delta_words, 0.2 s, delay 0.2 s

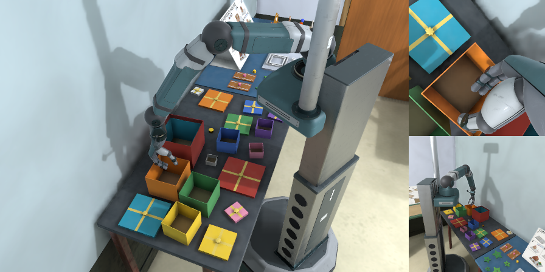R -179 1057 895, 58 80 -17, -76 60 23, 44, tips 16 19 124, 21 76 125, 4 82 125. Base. Camera 1213, -3 71 70, 100 4 0

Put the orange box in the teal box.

R down 8 away 1 tipaway 0 open 9t500493500i500505501m500499500 B500500500
